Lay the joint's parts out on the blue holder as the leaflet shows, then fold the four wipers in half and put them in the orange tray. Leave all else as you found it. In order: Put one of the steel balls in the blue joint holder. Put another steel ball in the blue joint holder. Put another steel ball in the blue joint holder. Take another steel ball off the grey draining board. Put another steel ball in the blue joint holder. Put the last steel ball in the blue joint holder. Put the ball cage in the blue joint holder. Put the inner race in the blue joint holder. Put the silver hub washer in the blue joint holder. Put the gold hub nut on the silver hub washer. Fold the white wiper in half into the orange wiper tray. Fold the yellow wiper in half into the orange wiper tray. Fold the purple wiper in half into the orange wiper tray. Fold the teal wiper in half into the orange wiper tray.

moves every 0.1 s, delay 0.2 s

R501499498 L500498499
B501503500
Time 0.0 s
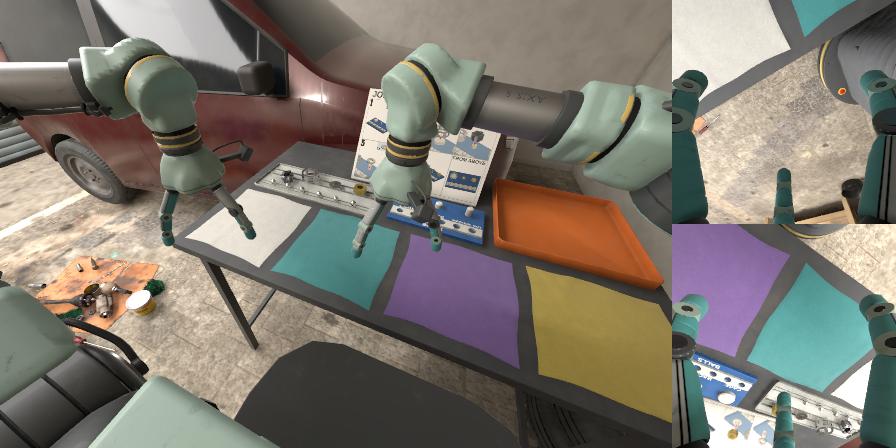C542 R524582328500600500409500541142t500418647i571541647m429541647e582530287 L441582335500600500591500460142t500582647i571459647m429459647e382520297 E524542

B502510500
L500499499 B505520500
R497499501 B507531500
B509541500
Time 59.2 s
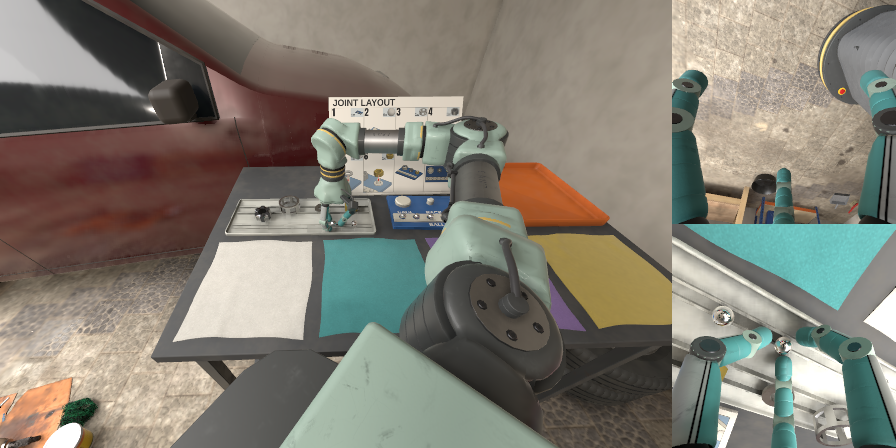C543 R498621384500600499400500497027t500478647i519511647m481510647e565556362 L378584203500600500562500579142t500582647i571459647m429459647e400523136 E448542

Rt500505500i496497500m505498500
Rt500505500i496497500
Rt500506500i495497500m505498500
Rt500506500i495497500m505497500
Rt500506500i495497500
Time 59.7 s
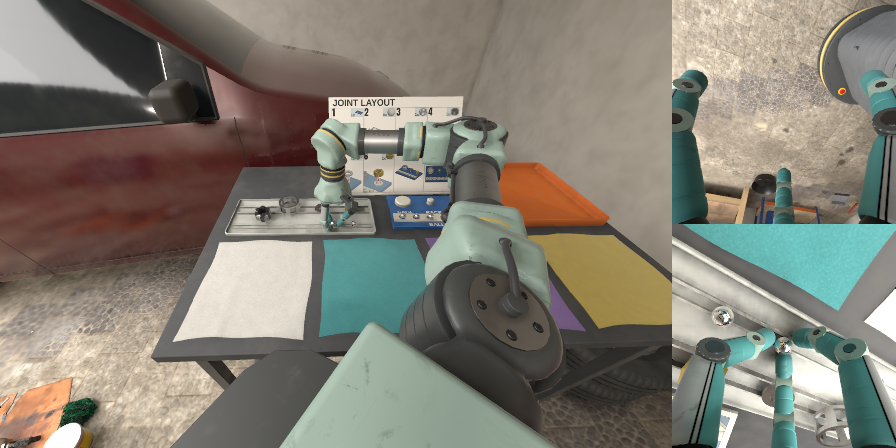C543 R498621384500600499400500497019t500482647i515509647m485509647e565556362 L378584203500600500562500579142t500582647i571459647m429459647e400523136 E448542

Rt500502499i497498499m502499499
Rt500505497i493496496m506496496
Rt500506496
Rt500506497
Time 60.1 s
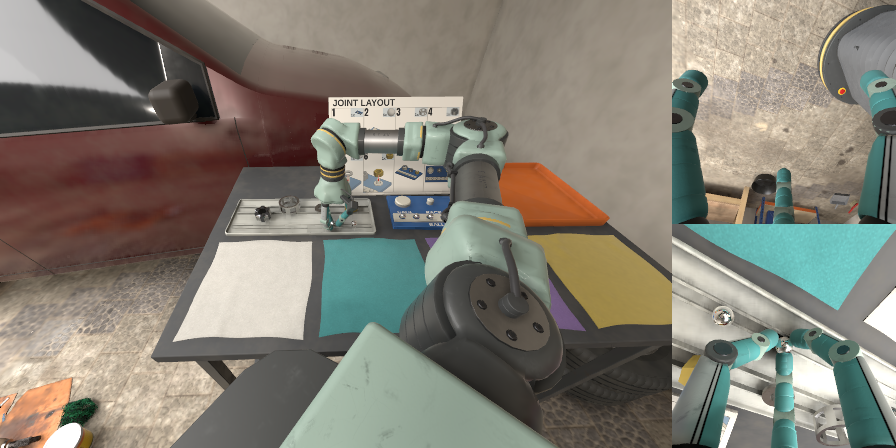C543 R498621384500600499400500497014t500485648i513508648m487508648e565556362 L378584203500600500562500579142t500582647i571459647m429459647e400523137 E448542

hold
Rt500504498i495497497m504498498
hold
hold
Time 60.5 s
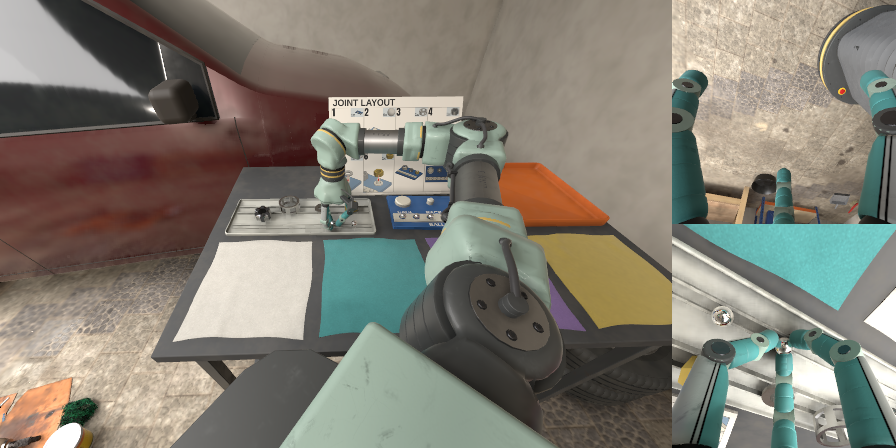C543 R498621384500600499400500497013t500485647i513507647m488507647e565556362 L378584203500600500562500579142t500582647i571459647m429459647e400523136 E448542

R501494499
R501489499
R501481499
R502477499
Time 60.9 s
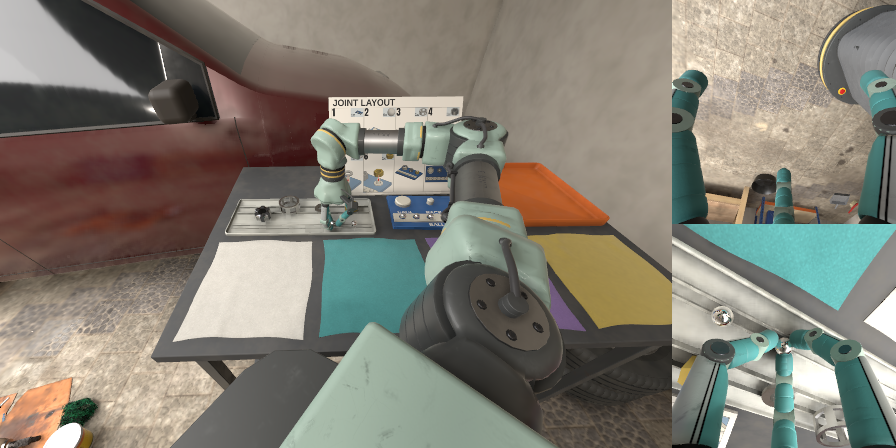C543 R498621384500600499400500497014t500485647i513508647m487507647e565556362 L378584203500600500562500579142t500582647i571459647m429459647e400523136 E448542

R508477500
R518480500
R530487501
R541493502
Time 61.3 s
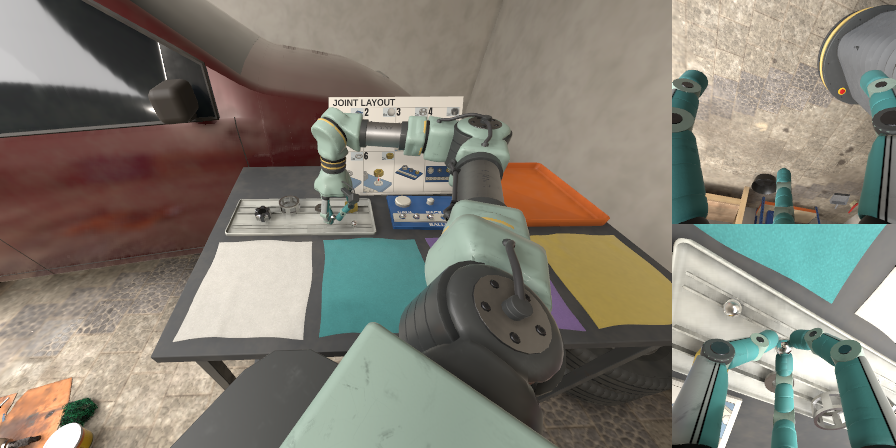C543 R499615384500600499400499497014t500485647i513508647m487507647e566554361 L378584203500600500562500579142t500582647i571459647m429459647e400523136 E448542

R547497503
R549498503
R550499502
R550499502
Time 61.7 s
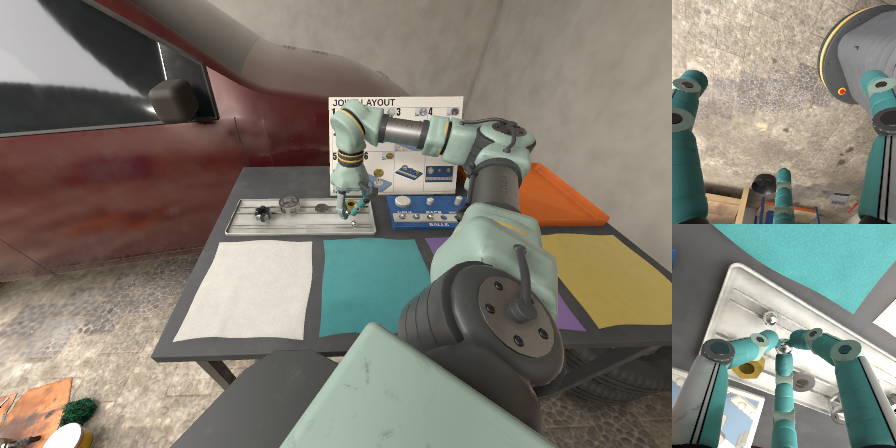C543 R511612385499600500400499497014t500485647i513508647m487507647e575556357 L378584203500600500562500579142t500582647i571459647m429459647e400523136 E448542

R550499502501500499500
R550498502
R550499503
R550499503e524511477
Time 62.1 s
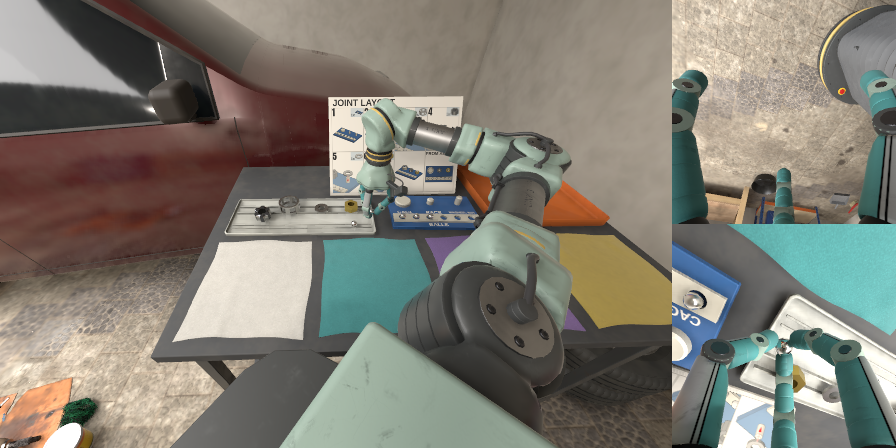C543 R527612386499600500400499497014t500485647i513508647m487507647e587560349 L378584203500600500562500579142t500582647i571459647m429459647e399523136 E448542

R550499502
R549498502
R549498502
R548499502
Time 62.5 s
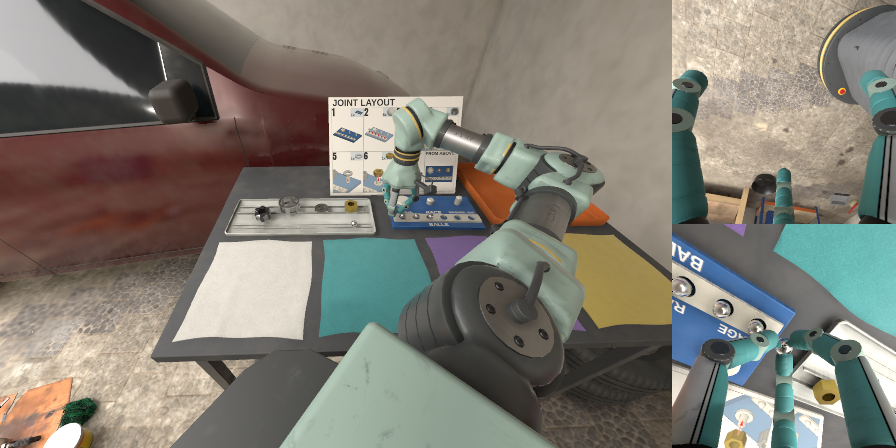C543 R541612387500600500400500497014t500485647i513508647m487507647e595563341 L378583204500600500562500579142t500582647i571459647m429459647e399523137 E448542

R546499502
R543499502
R540498502
R536498502
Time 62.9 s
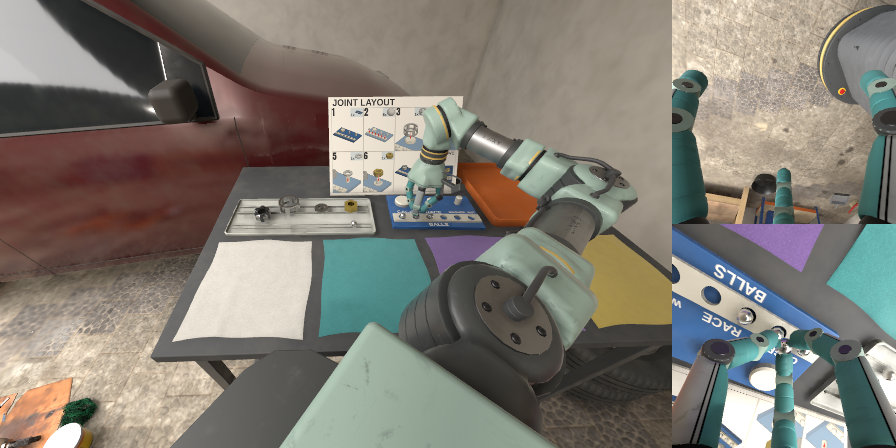C543 R559612388500600500400500497014t500485647i513508647m487507647e602564333 L378583204500600500562500579142t500582647i571459647m429459647e399522137 E448542

R533499501e508502488
R529500501
R523503500
R515506500i496496498
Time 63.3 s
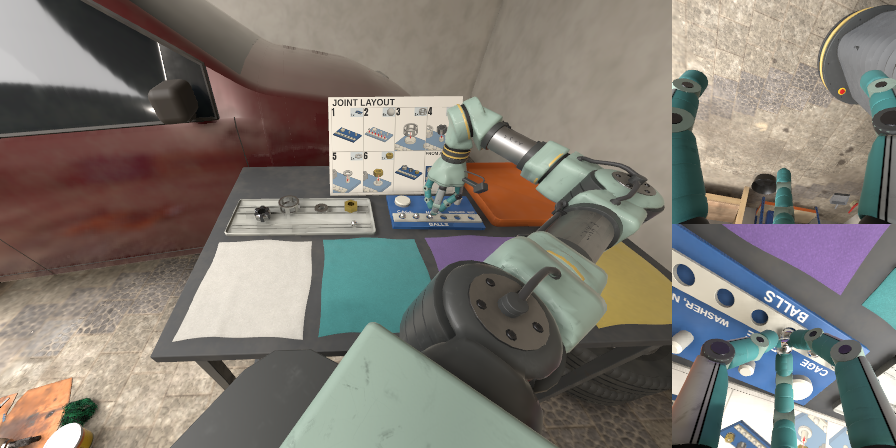C543 R572612389500600500400500497014t500485647i513508647m487507647e605564329 L378583204500600500562500579142t500582647i571459647m429459647e399522137 E448542

R509509500
R504510500
R502510499
R501508499
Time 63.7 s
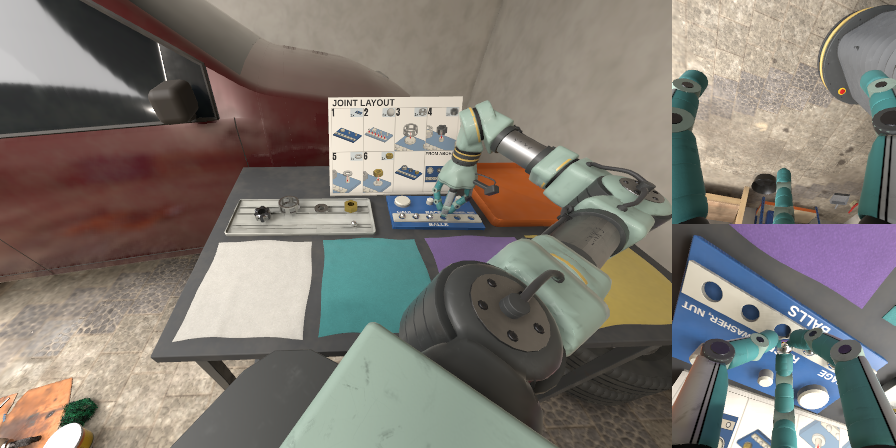C543 R578614390500600500400500497014t500485647i513507647m488508647e607565326 L378584204500600500562500579142t500582647i571459647m429459647e399523137 E448542

hold
R500501499
hold
hold
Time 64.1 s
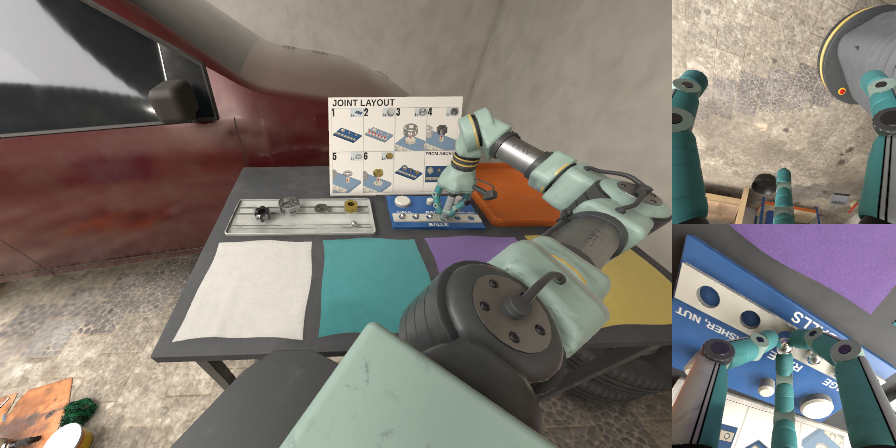C543 R578617390500600500400500497014t500485647i513507647m488508647e607566326 L378584204500600500562500579142t500582647i571459647m429459647e399523137 E448542

hold
Rt500503499i496497498m503498499
Rt500501500i499499500m501499500
Rt500499500i501500500m499500500
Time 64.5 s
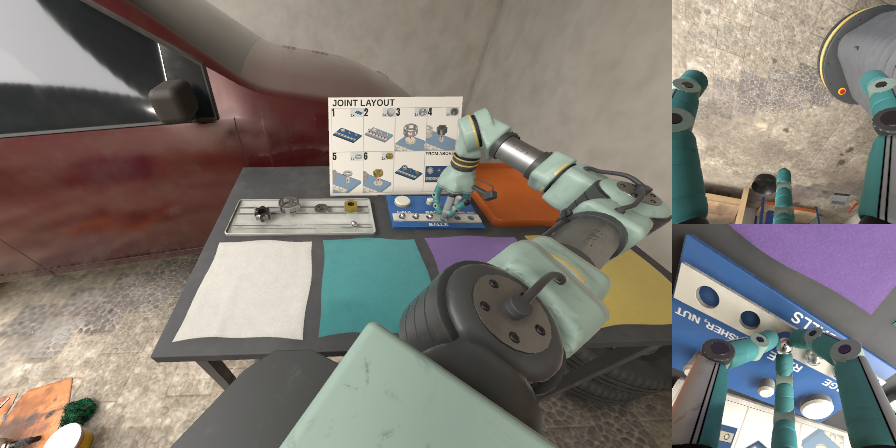C543 R578617390500600500400500497014t500485647i513507647m488508647e607566326 L378584204500600500562500579142t500582647i571459647m429459647e399523137 E448542

Rt500498500i502501500m498501500
Rt500497500i503502500m497502500
Rt500496500i504503500m496503500
Rt500494500i505503500m496503500
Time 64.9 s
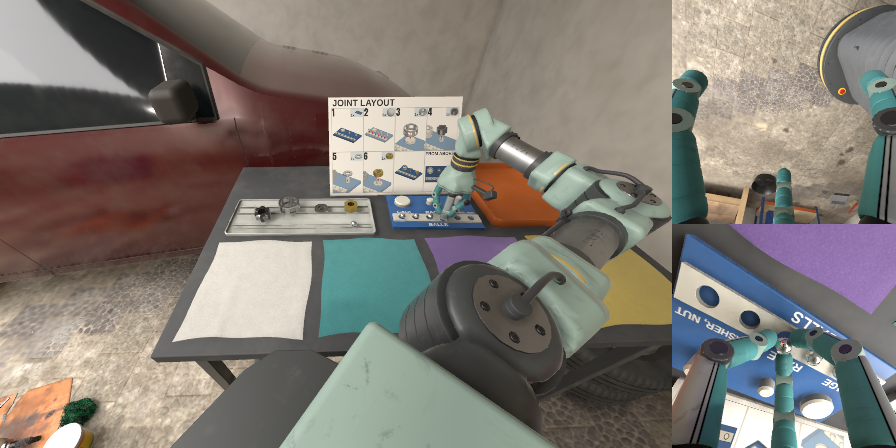C543 R578617390500600500400500497016t500483647i514507647m486508647e607566326 L378584204500600500562500579142t500582647i571459647m429459647e399523137 E448542

Rm497502500
Ri502501500
Rt500500499
Rt500501500
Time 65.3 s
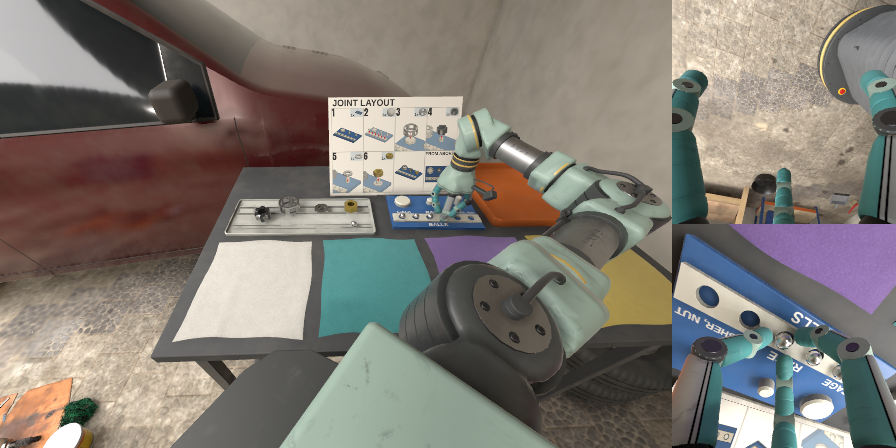C543 R578617390500600500400500497026t500478647i518510647m482511647e607566326 L378584204500600500562500579142t500582647i571459647m429459647e399523137 E448542

Rt500501500
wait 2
R500492499
R499485499
R493479498
R484478497
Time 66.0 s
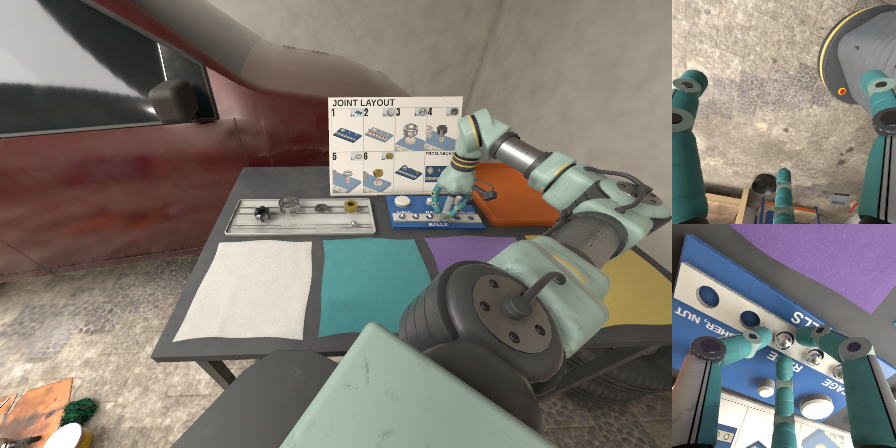C543 R578617390500600500400500497027t500478647i519510647m482511647e607566326 L378584204500600500562500579142t500582647i571459647m429459647e399523137 E448542

R470484496
R457491495
R448496495e485504520
R445498494
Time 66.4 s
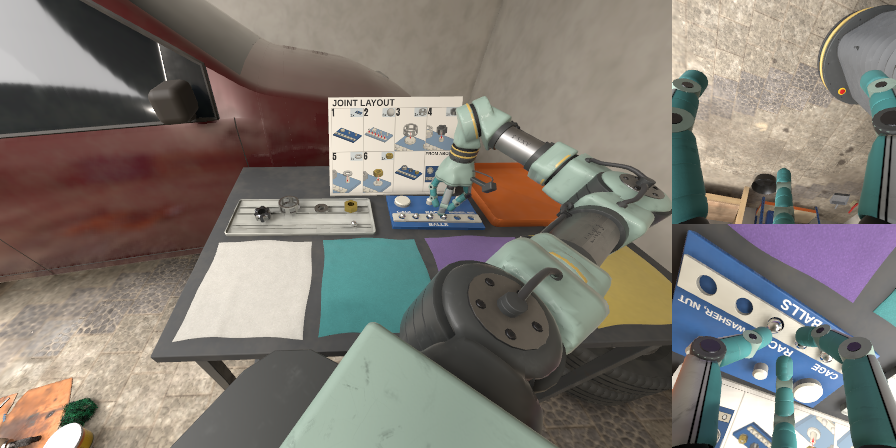C543 R574611389500600500400500497027t500478647i519510647m482511647e606563328 L378584204500600500562500579142t500582647i571459647m429459647e399522137 E448542

R444498494
R444498494
R444498494
R444498494
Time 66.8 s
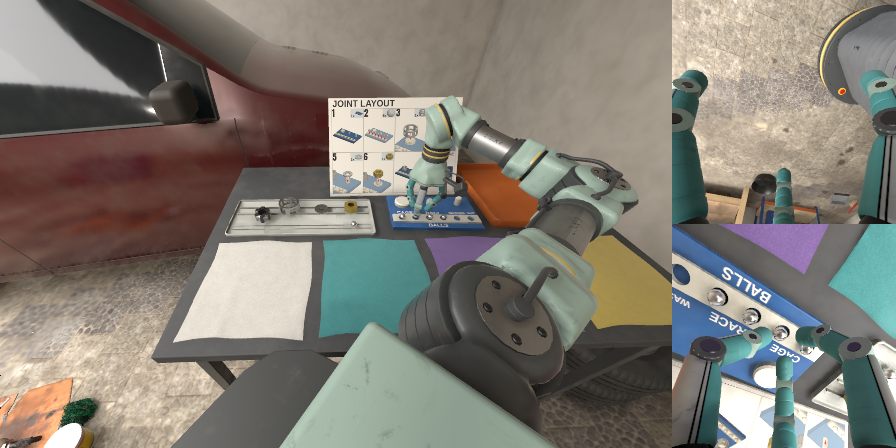C543 R556611388500600500400500497027t500478647i519510647m482511647e601564335 L378584204500600500562500579142t500582647i571459647m429459647e399523137 E448542

R444498494
R445498494
R446498494
R448499494
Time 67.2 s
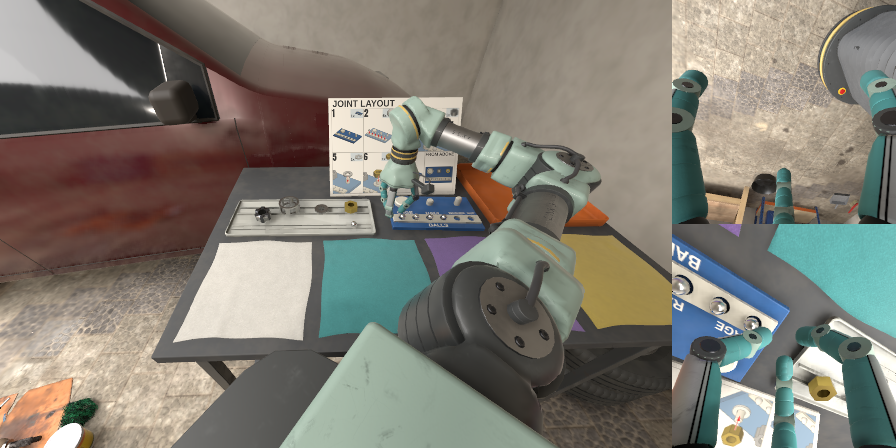C543 R537611386501600500400501497027t500478647i519510647m482511647e592562344 L378584204500600500562500579142t500582647i571459647m429459647e399523137 E448542

R454501495
R461505495500499501500
R475512497
R486519498
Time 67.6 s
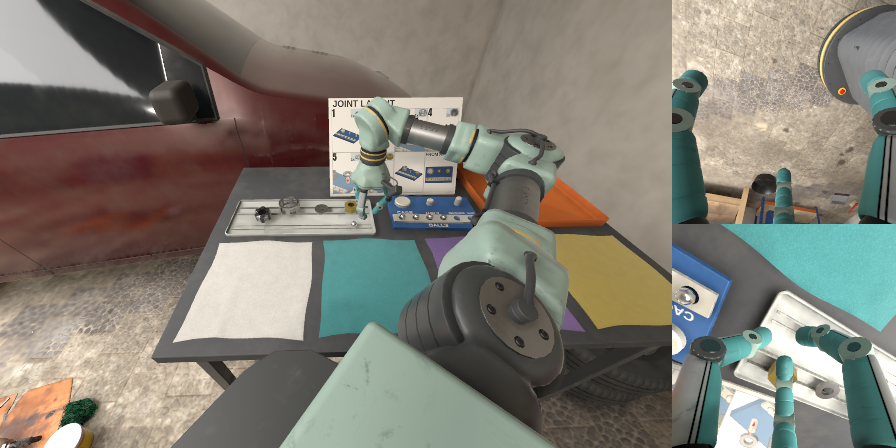C543 R522611385501600500400501497027t500478647i519510647m482511647e582558353 L378584204500600500562500579142t500582647i571459647m429459647e399523136 E448542

R495522499
R499521499
R501516499
R501511499
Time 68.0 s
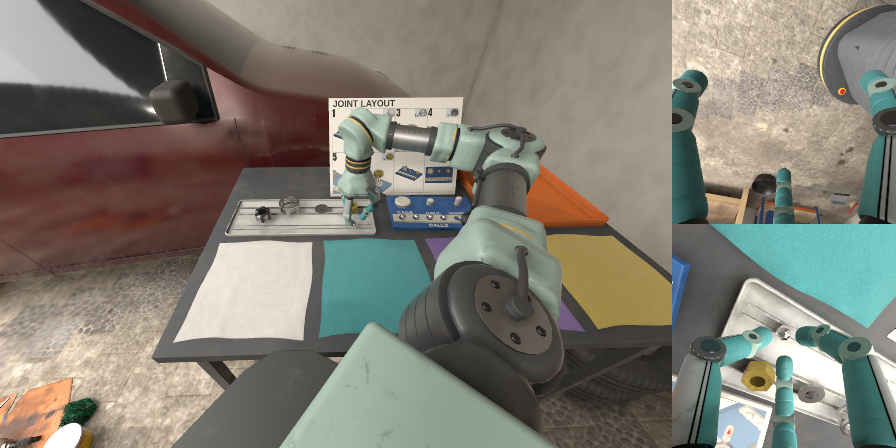C543 R513616384500600500400500496027t500478647i519510647m482511647e577557355 L378584203500600500562500579142t500582647i571459647m429459647e400523136 E448542

R501506499
hold
hold
hold
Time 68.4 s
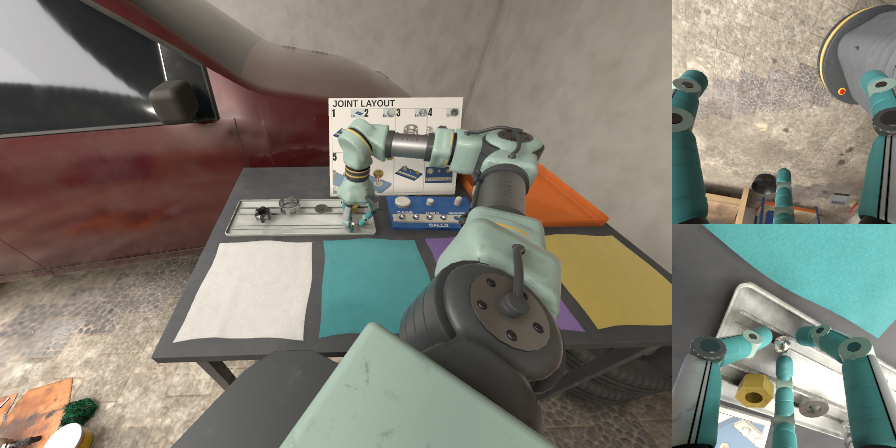C543 R513621384500600500400500496027t500478647i519510647m482511647e577558355 L378584203500600500562500579142t500582647i571459647m429459647e399523136 E448542

hold
Rt500505500i495498500m505497500
hold
Rt500505500i495497500m505497500
Rt500505500i495497500m505497500
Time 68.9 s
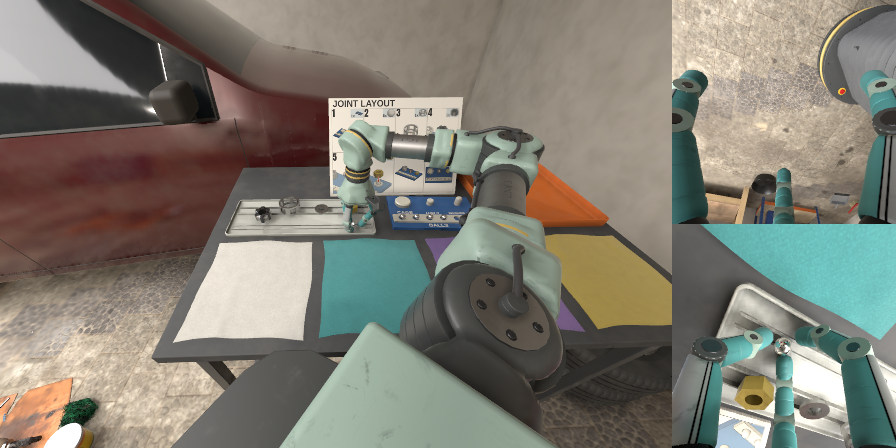C543 R513622384500600500400500496023t500481647i517510647m484510647e578558355 L378584203500600500562500579142t500582647i571459647m429459647e399523136 E448542

Rt500505500i495497500m505497500
Rt500501500i495497500m501499500
Rt500503498i496497497m505496497
Rt500505497i494496496m507495495
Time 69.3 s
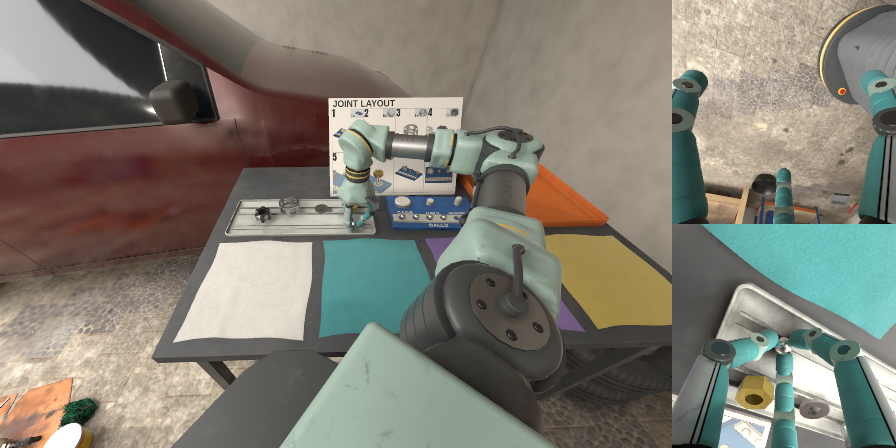C543 R513622384500600500400500496014t500485648i513507648m487508648e578558355 L378584203500600500562500579142t500582647i571459647m429459647e399523136 E448542

Rt500505498i496498497m506496497
Rm505497497
Rt500504498
hold
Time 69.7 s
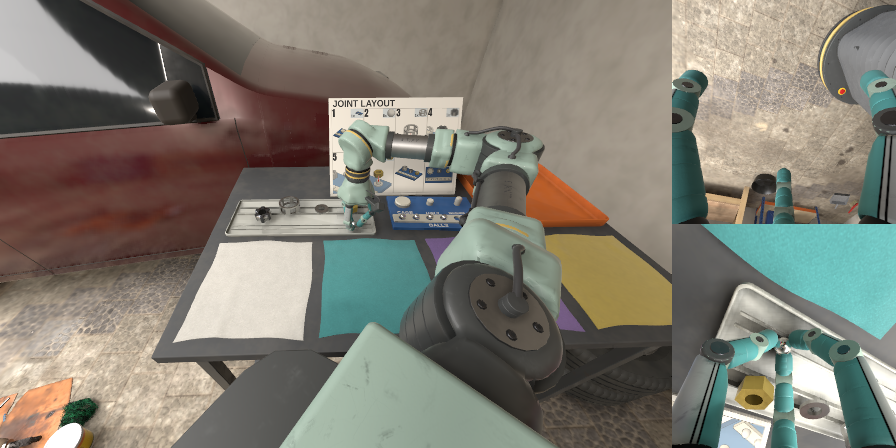C543 R513622384500600500400500496014t500484647i512507647m487507647e578558355 L378584203500600500562500579142t500582647i571459647m429459647e399523136 E448542

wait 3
R500498499
hold
hold
R500493499
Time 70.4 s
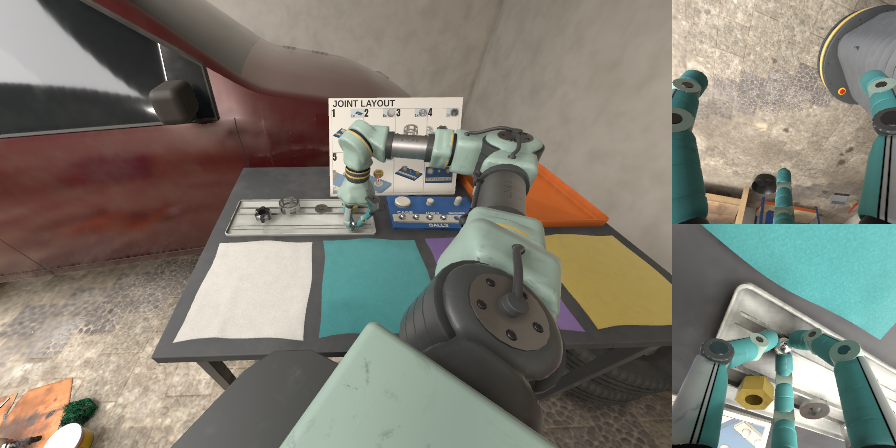C543 R513622384500600500400500496014t500485647i512507647m487508647e578558355 L378584203500600500562500579142t500582647i571459647m429459647e399523136 E448542

R500488499
R500481499
R503477499
R511477500
R521481501
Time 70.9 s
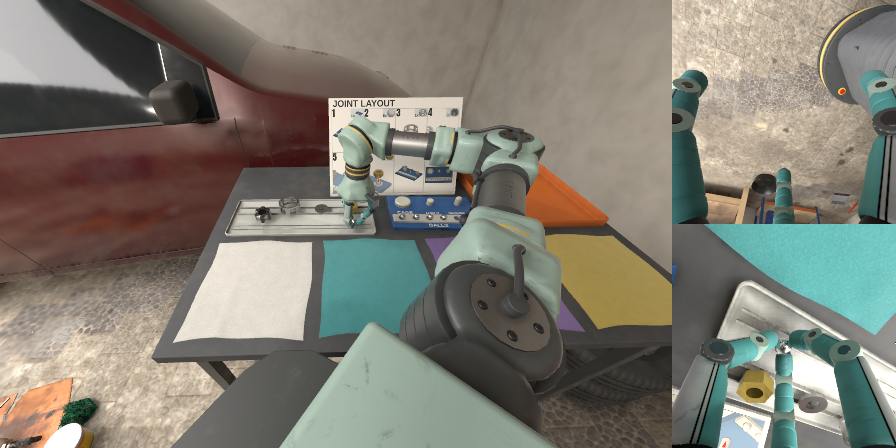C543 R513619384500600500400500496014t500485647i512507647m487508647e578558355 L378584203500600500562500579142t500582647i571459647m429459647e399523136 E448542

R533488501
R542494502e527510480
R548497502e529513477
R551499502e529514476
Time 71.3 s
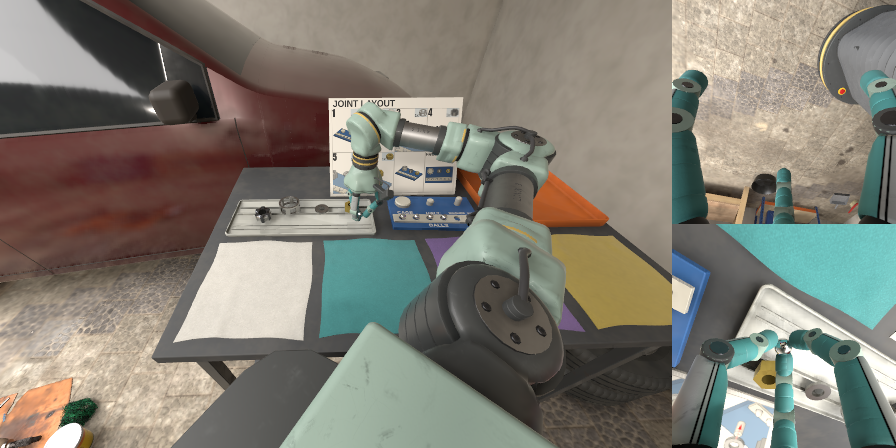C543 R517613385500600500400500496014t500485647i512507647m487508647e582558353 L378584203500600500562500579142t500582647i571459647m429459647e400523136 E448542

R551499502e527512476
R551499503e525510476
R551499503
R551499503500501499500
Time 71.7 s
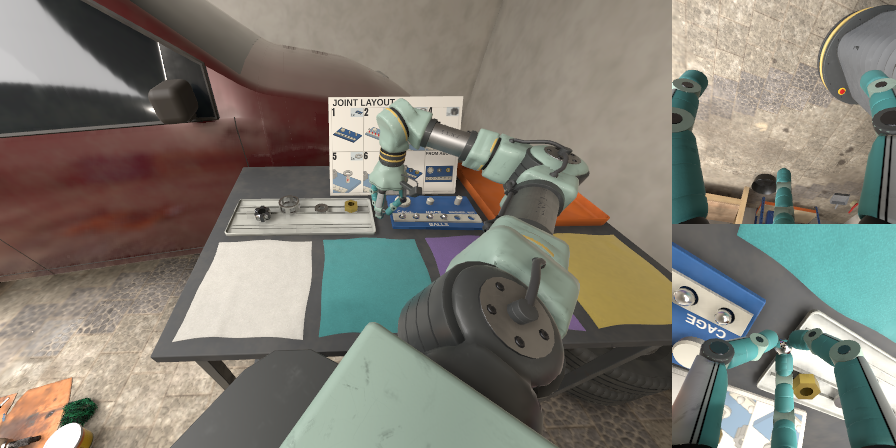C543 R535612386499600500400499496014t500485647i512507647m487508647e592562345 L378583203500600500562500579142t500582647i571459647m429459647e399522136 E448542

R551499502
R551498502i496497498m505497498
R551498502
R550498502
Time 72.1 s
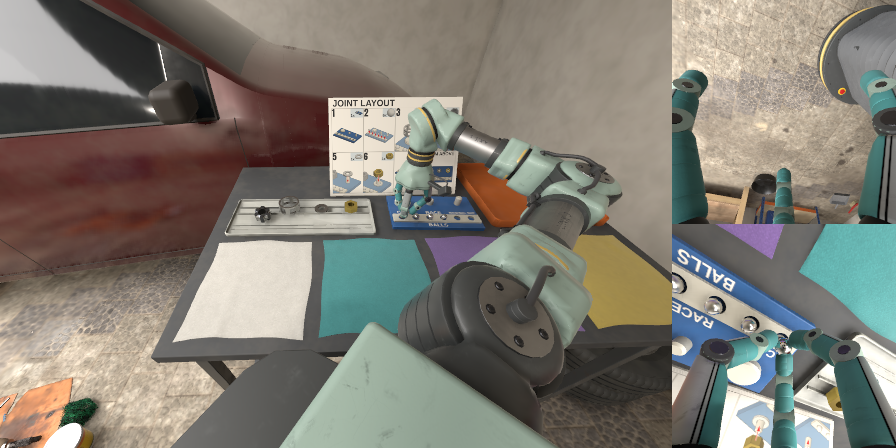C543 R551612387500600500400500497014t500485647i512507647m487508647e599564336 L378584204500600500562500579142t500582647i571459647m429459647e399523137 E448542

R548499502e513501482
R545499502
R541499502
R538498502
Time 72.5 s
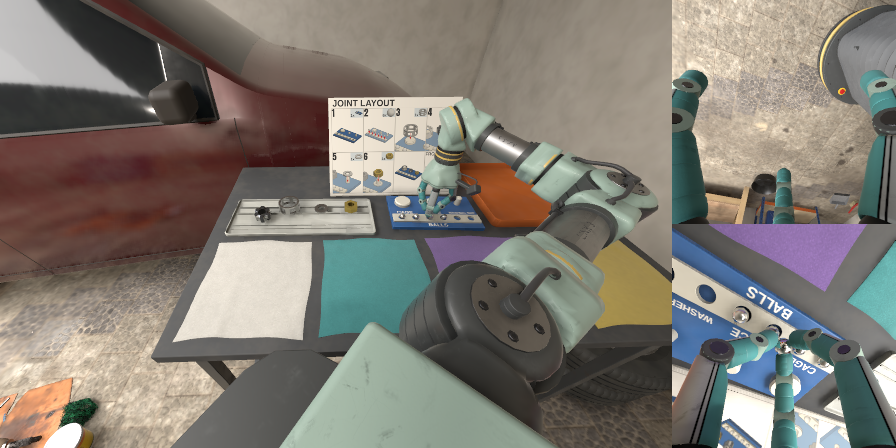C543 R568612388500600500400500497014t500485647i512507647m487508647e605564329 L378584204500600500562500579142t500582647i571459647m429459647e399523137 E448542

R534499501
R531499501
R524502501
R518506500
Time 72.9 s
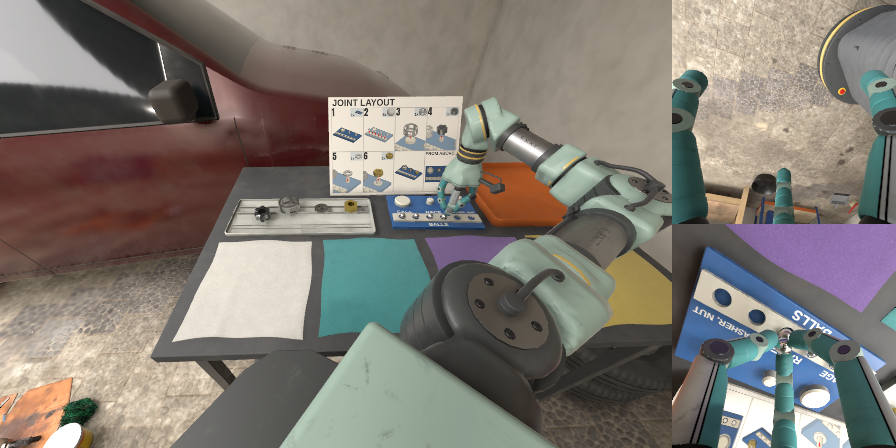C543 R581612389500600500400500497014t500485647i513507647m487508647e608563325 L378583204500600500562500579142t500582647i571459647m429459647e399522137 E448542

R510509499
R505511499
R502510500
R500508499
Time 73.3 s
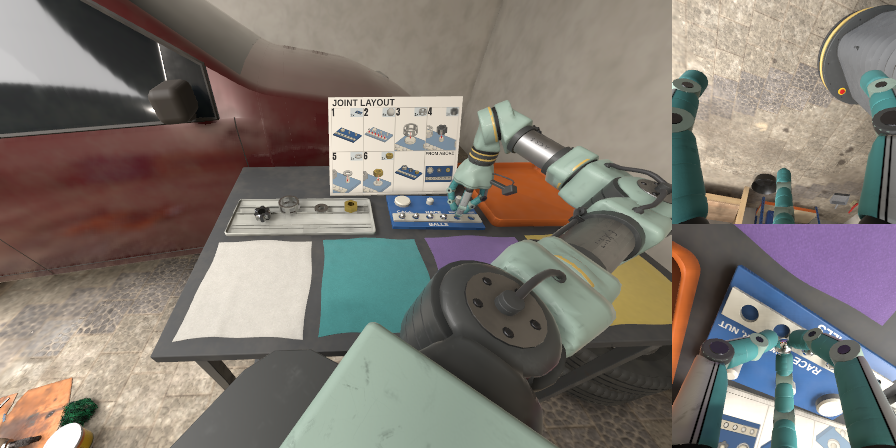C543 R588613389500600500400500497014t500485647i513507647m487508647e609563323 L378583204500600500562500579142t500582647i571459647m429459647e399522137 E448542

R500504499
hold
hold
hold
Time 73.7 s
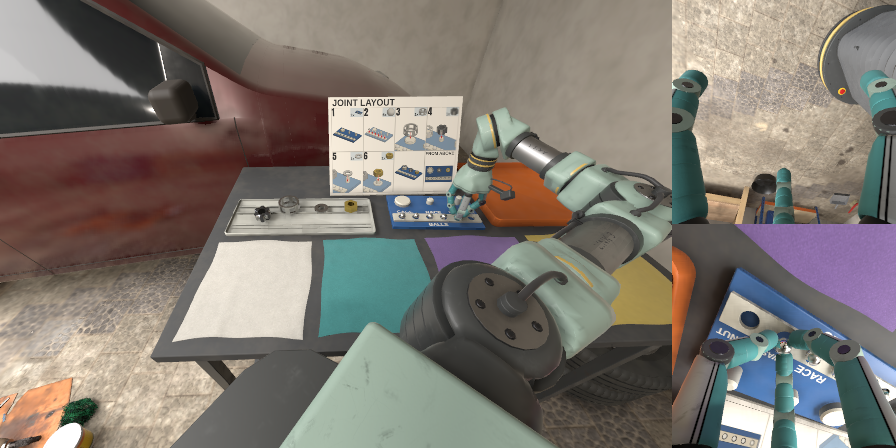C543 R588617389500600500400500497014t500485647i513507647m487508647e609565323 L378583204500600500562500579142t500582647i571459647m429459647e399522137 E448542

Rt500502499i498498499m502498499
Rt500501500i499500500m501500500
Rt500499500i501501500m499501500
Rt500497500i502502500m497502500
Rt500496500i504502500m496502500
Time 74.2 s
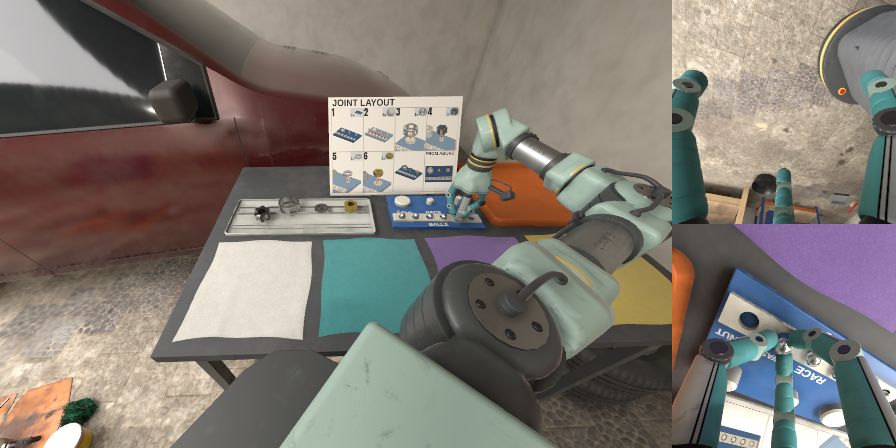C543 R588617389500600500400500497014t500484647i513507647m487508647e609565323 L378583204500600500562500579142t500582647i571459647m429459647e399522137 E448542

Rt500495500i505503500m494503500
Rt500497500m496502500
hold
hold
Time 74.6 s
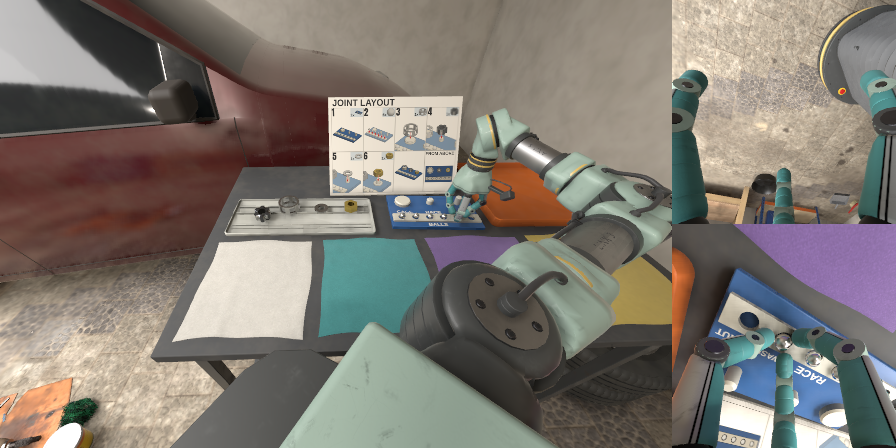C543 R588617389500600500400500497022t500480647i516509647m484510647e609565323 L378583204500600500562500579142t500582647i571459647m429459647e399522137 E448542

hold
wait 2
R500492499
R501484499e499498502
R501474499e499491503
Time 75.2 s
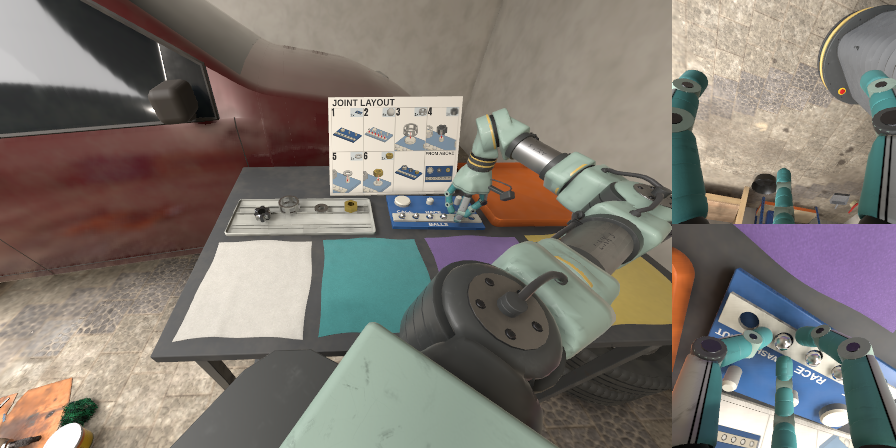C543 R588617389500600500400500497027t500479647i518511647m481511647e609565323 L378583204500600500562500579142t500582647i571459647m429459647e399522137 E448542

R503467498500499500500e500487501
R507465496500494500500
R513466494500488500500
R518468492500483500500
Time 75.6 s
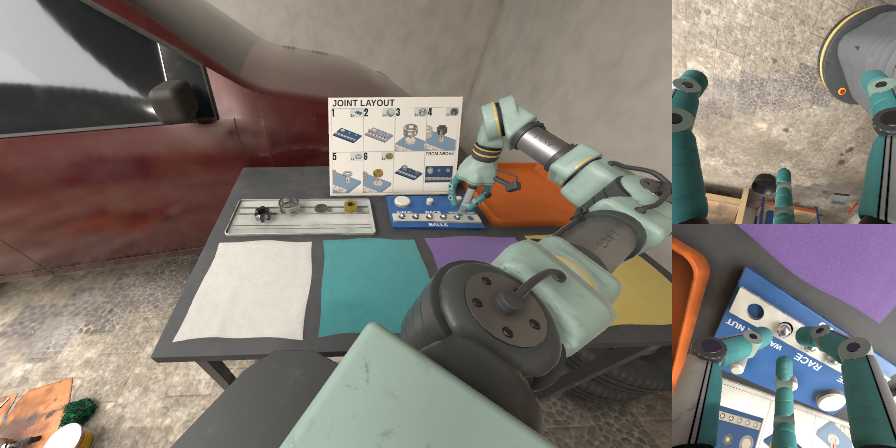C543 R589609389500600500400500497027t500479647i519511647m481511647e609563323 L377584204500600500562500579142t500582647i571459647m429459647e399523137 E448542

R522470491500481500500
R523472490500480500500
R524473490500479500500
R523473491500479500500
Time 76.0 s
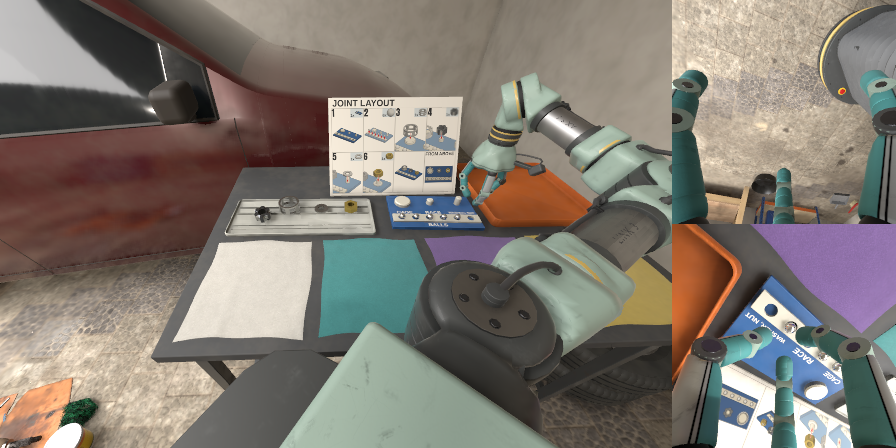C543 R595599387500600500402500478027t500479647i519511647m481511647e610556321 L378584204500600500562500579142t500582647i571459647m429459647e399523137 E448542

R523472491500479500500
R523472491501480500500
R523473490501480500500
R524473490501479500500e501480490
